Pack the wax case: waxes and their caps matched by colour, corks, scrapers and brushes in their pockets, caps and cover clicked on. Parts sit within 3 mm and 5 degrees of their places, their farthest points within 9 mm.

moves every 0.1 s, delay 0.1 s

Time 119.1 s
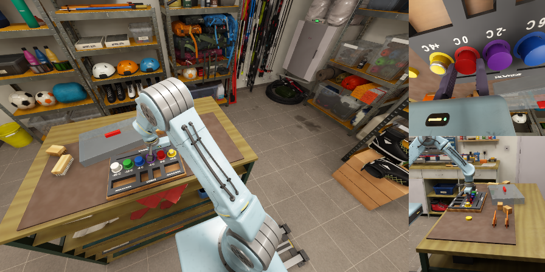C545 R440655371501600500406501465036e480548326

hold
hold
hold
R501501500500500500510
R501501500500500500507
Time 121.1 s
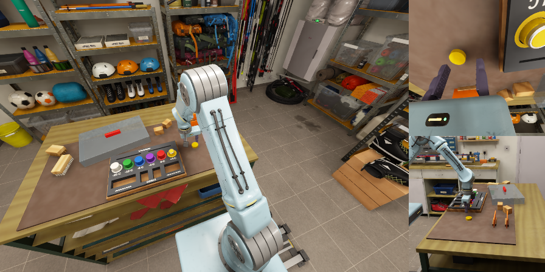C545 R479656392500600499406500465052e501546340

R511510506
R504506502
hold
hold
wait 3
R500505502500500500497
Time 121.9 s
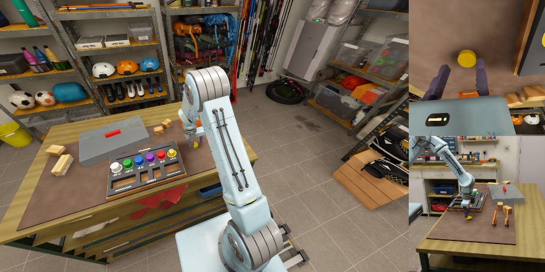C545 R482659394500600499406500465052e502547342

R499509504
R500513505
R501514504
R501511503
R500506501
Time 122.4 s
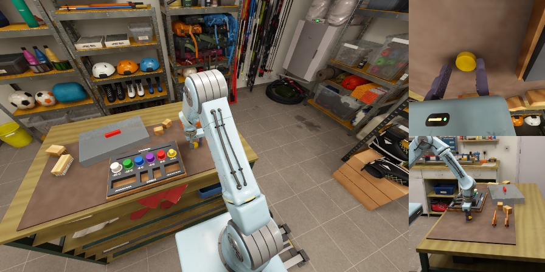C545 R482665396500600499406500465049e501552346

R500502500
hold
R500500500500500500479
hold
hold
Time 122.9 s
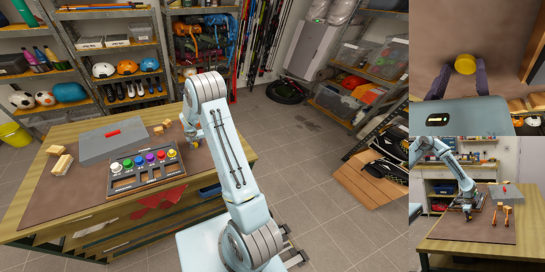C545 R482666396500600499406500465045e501552347

hold
hold
hold
R500499499
R498493498500500500490
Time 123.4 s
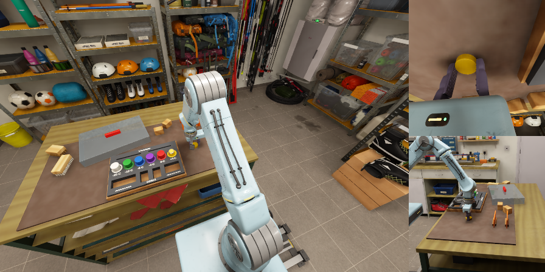C545 R482666396500600499406500465036e501552346

R494485496
R483478489
R471475480
R463474475
R462476474
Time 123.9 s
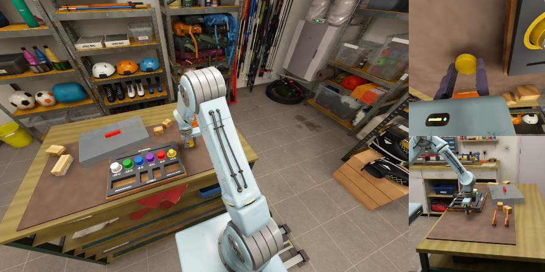C545 R472656389500600499406500465036e497545336

R462482474
R463488475
R471498481
R481505488
R491507494
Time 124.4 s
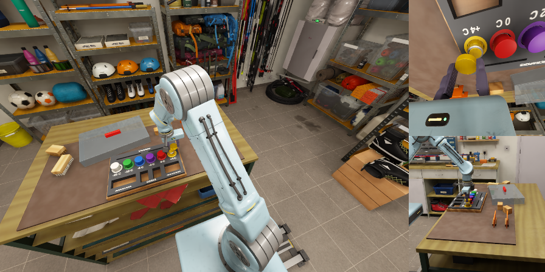C545 R454649377501600499406500465036e489543328

R497505498
hold
R500501500
hold
hold
hold
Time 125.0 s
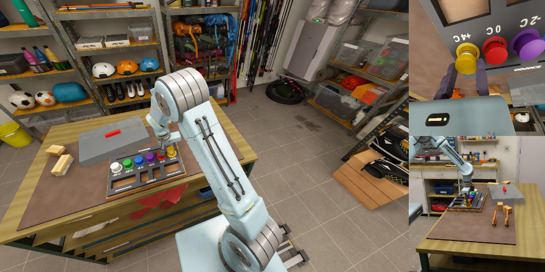C545 R453651376500600499406500465036e488543328

hold
R500502500
R500504500
R500505500
R500505500
R500505500
R500505500
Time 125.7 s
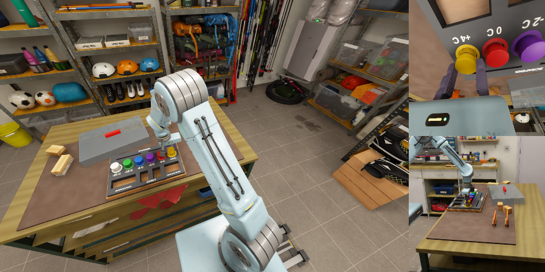C545 R453653376500600499406500465036e488544329

R500506500
R500505501
R500505500
R500507500
R500509500
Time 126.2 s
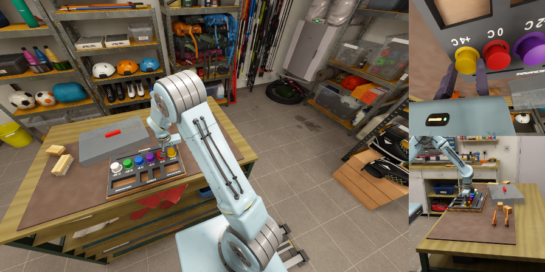C545 R452655376501600499406500465036e487545330

R500511500
R500513500
R500515500
R500501500
hold
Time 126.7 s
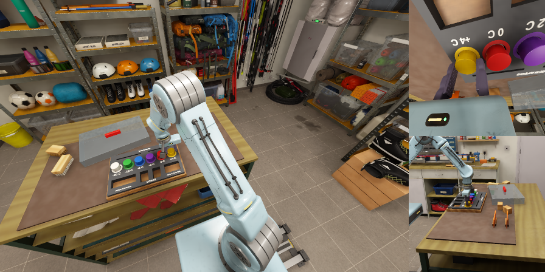C545 R452655376501600500406501465036e487545330

R500501500
R500501500500500500500
hold
hold
R500501500500500500510
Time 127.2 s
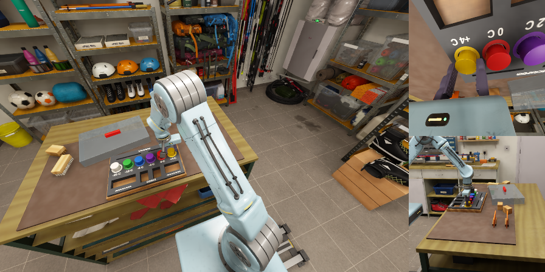C545 R452655376501600500406500465036e487545330

R501501500500500500507
hold
R500500500
R499496500
R498489500
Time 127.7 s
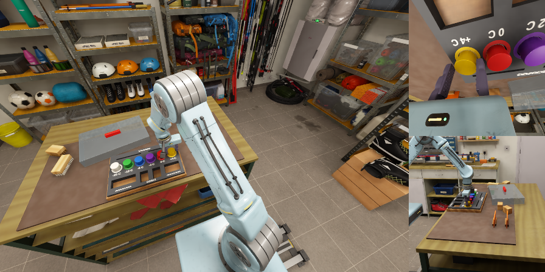C545 R453655376501600499406500465043e487545329

R494485507500500501529
R483486522501500501500
R474491535502500501500
R470494541503500501500
R470497541504500501500
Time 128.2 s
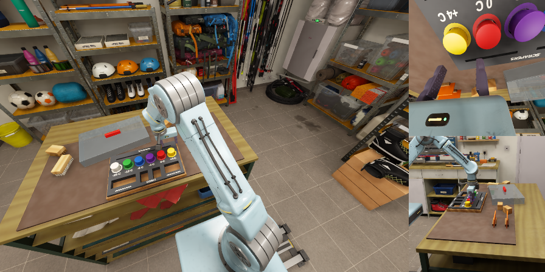C545 R444649386499600502406500465072e484550333

R469499542504500501500
R469501541503500502500
R471503540503500502500
R475506534503501501500
R481510525
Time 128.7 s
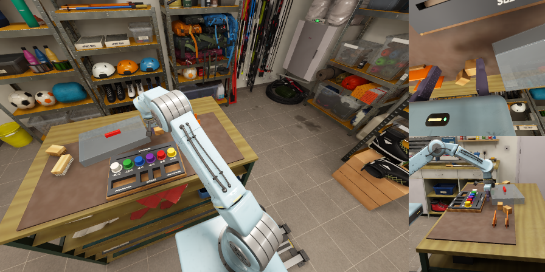C545 R428649409497600507406500465072e475571345

R488509516501500501500
R495506508
R498503502
hold
hold
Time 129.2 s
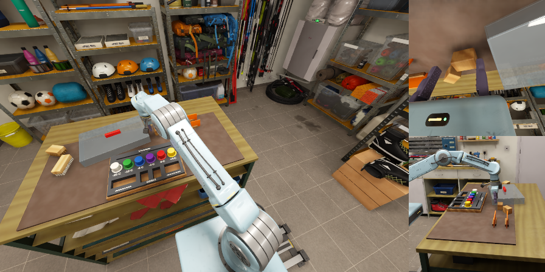C545 R423653415496600509406500466072e473578348

hold
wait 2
R499502504501499500497
R499505509
R499509513500498500500
R498512514500498500500
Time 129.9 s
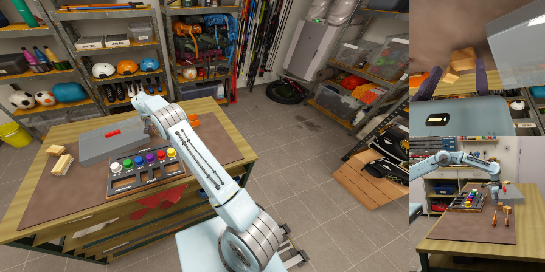C545 R423654417496599509407500464069e473582350

R499514511
R500514507
R500510503
R500505501500499500500
R500502500
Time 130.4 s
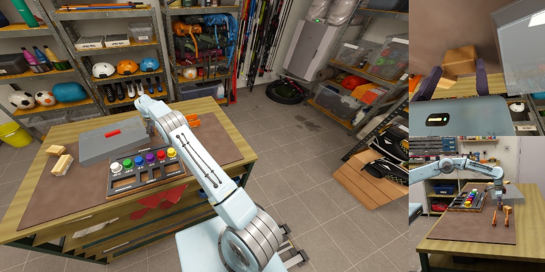C545 R423660421496599509407500463069e472589353

R500501500
hold
R500500500500500500483
hold
R500500500
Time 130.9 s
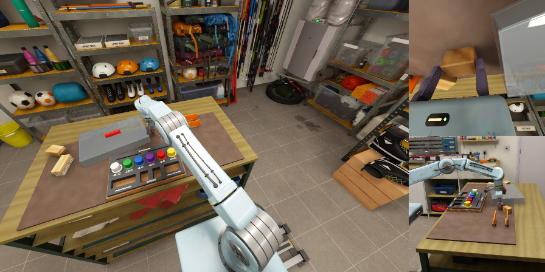C545 R423661421496600509407500462063e472590353

hold
hold
hold
R500496500500500500497
R500488499
R501479492500496500500
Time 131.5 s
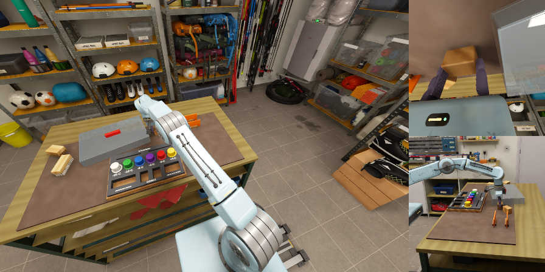C545 R423659421496600509407500462054e472588352

R502471481500490500500
R503472472500486500500
R504479467500483500500
R504487466500482500500
R504491466500482500500
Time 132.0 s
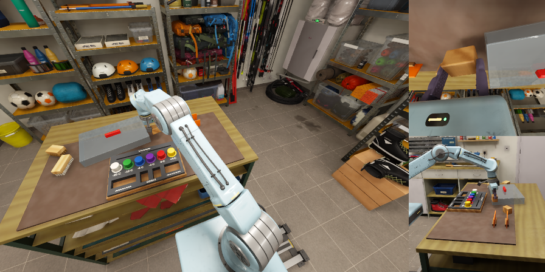C545 R424646407493599508421500439054e477566343

R504494466500482500500
R504495466500482499500
R503496466500482499500
R503497465500482500500
R504498467500483500500
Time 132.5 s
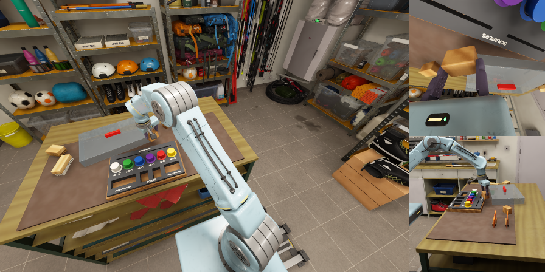C545 R426644388491599506447500415054e483552335

R504498467499482500500
R504497466499482500500
R504497466500482500500
R503498466500482500500
R503498466500482499500
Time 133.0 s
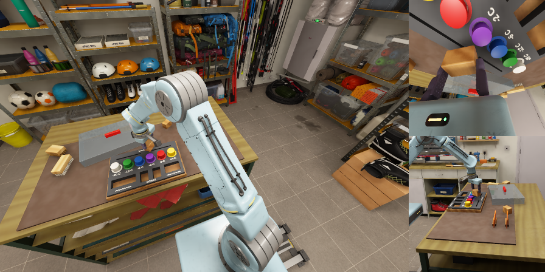C545 R428642369489599502479500402054e489544329

R504498466500483499500
R504499465500482500500
R504502466500482500500
R504503467500482500500
R503507466500482500500
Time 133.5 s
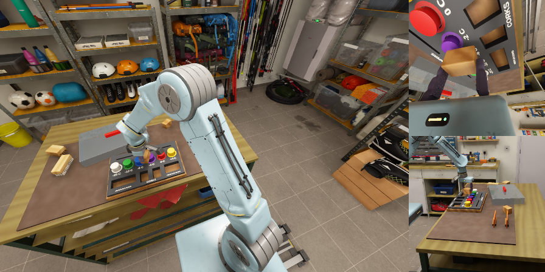C545 R431642350490599499513500401054e492538322

R503512468500483500500
R503517474499486500500
R502518481499491500500
R501515489500495500500
R501509496
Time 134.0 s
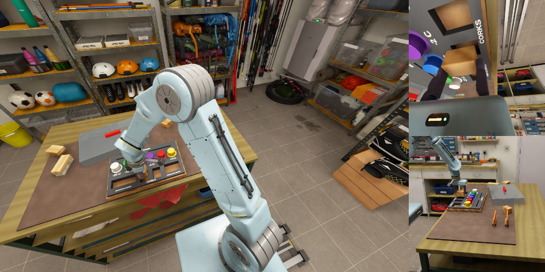C545 R432650337490599496535500406054e490539322

R501504500
hold
hold
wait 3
R499501499
R499502499500499500500
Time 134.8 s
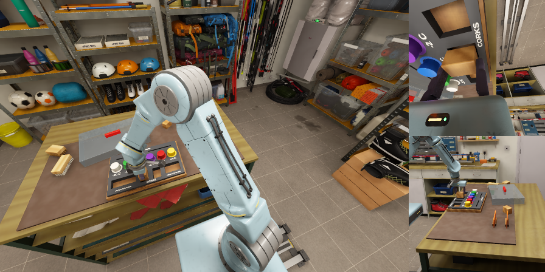C545 R432651337490599496535500406054e489539322

R499503500
R499504500
R500505500
R500505500
R500504500
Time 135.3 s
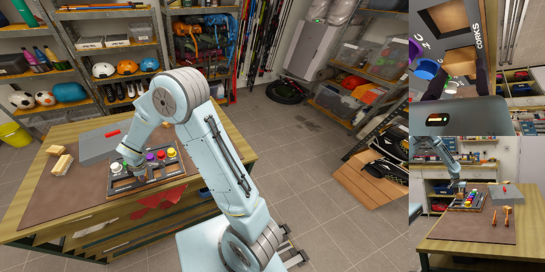C545 R432654337490599496536500407054e488540323

R500504500
R500505500
R500505500
R500505500
R500505500
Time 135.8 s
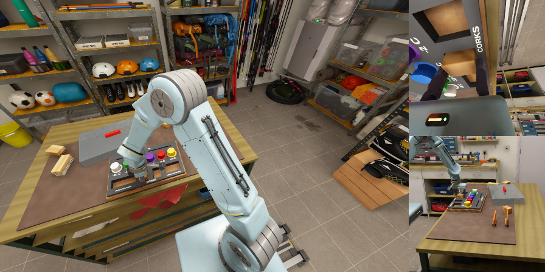C545 R432656337490599496536500407054e487542324

R500505500
R500505500
R500504500
hold
hold
R500500500
hold
hold
hold
R500500500500500500508
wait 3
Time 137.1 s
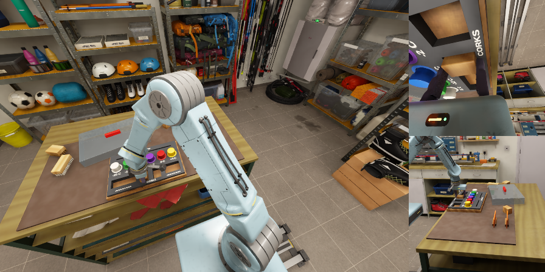C545 R432658337490599496536500407054e486542324

hold
hold
R500497500
R501490499
R502483503500502500510
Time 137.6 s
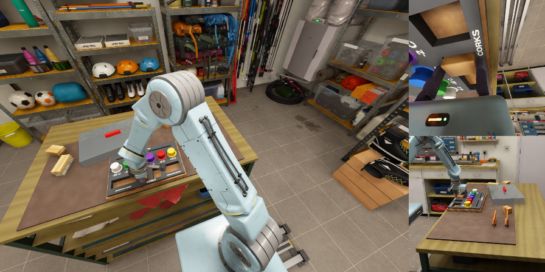C545 R432657337490599496536500407062e487541324

R503477516499505500500
R503477531499508501500
R504485543499511501500
R505493550500513501500
R505498553500514502500
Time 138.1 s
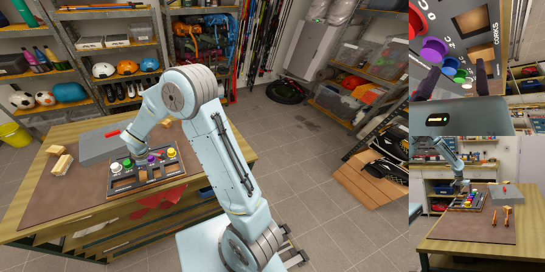C545 R433647352488599497522499402072e494540328

R505499552500514502500
R505500553500514502500
R504501552500514502500
R505501553500515502500
R505501553500515502500
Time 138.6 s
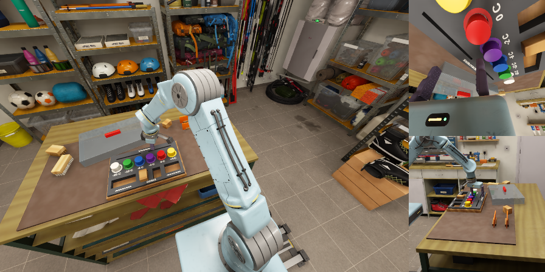C545 R436647381485599500495499400072e495549340

R505501552501514501500
R505501553501514501500
R505502553501514502500
R505504552501513502500
R504505550501513502500
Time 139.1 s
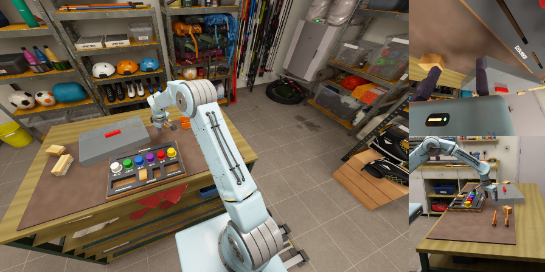C545 R439648411482598505468499405072e494563352

R504508545501512501500
R504510534501509501500
R502509521500506501500
R501506511
R500504504501501500500
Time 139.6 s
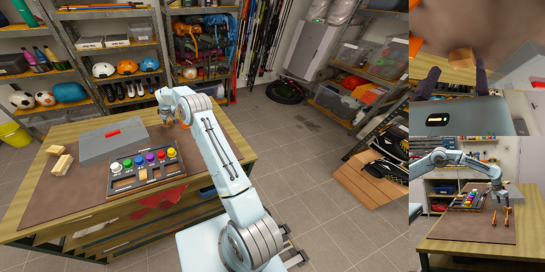C545 R440652429482598509452499412072e492576360

hold
hold
hold
hold
hold
R496501503500500500497
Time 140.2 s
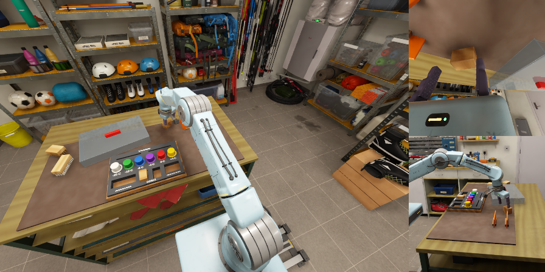C545 R440653430482598510452500412072e492576360

R493504506
R490508508
R488511510
R491513509
R495513506
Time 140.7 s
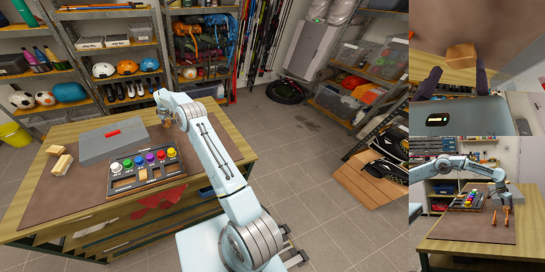C545 R436658434482598510452500413069e488587362

R498509503500501501500
R498506501
hold
hold
R500500500500500500483
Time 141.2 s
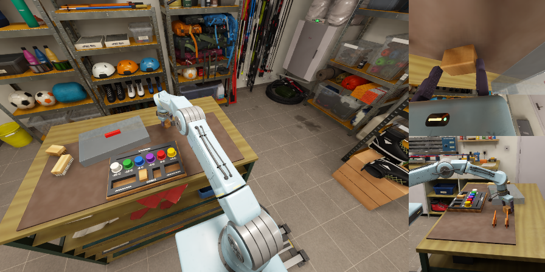C545 R435661435481598510451499413069e487590363

hold
hold
hold
R500499499
R500493496500499500500
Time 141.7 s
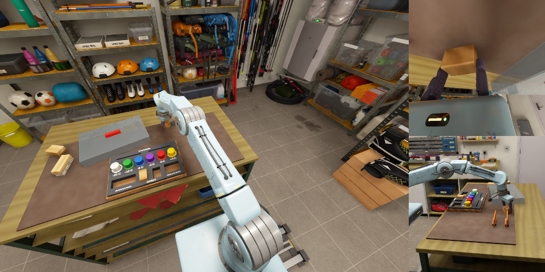C545 R435661435482598510451499413054e487590363

R501486492500497500497
R503484480500494500500
R504485467500491500500
R505485458500489500500
R505486453500488500500
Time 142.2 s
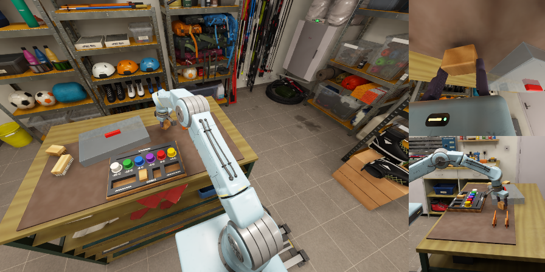C545 R436653421480598507463499407054e492571357

R506486449500486499500
R506487447499486499500
R506487446499486500500
R506488447500486500500
R506488447500486500500
